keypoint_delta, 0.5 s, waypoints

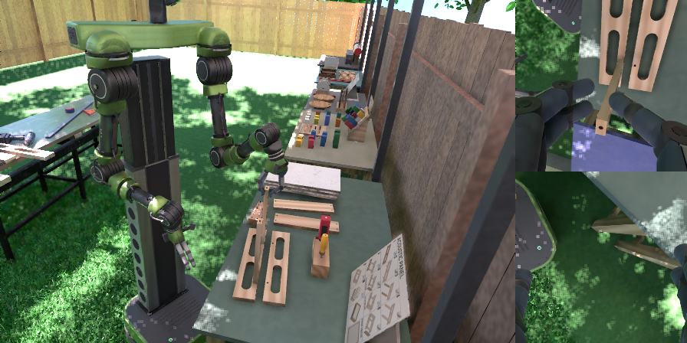R -239 957 1061, 31 94 -15, 48 -29 -82, 126, tips 0 -75 146, 12 74 147, -12 74 147. L 78 695 1171, -24 97 -9, 96 22 -17, 13, tips 0 16 146, 12 -15 147, -12 -14 147. Base. Camera 1867, 3 46 89, 100 -6 0

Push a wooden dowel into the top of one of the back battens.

R501500500495500499498501501 L478531387502502501495500510t500500500i500500501m500500500 B500500500
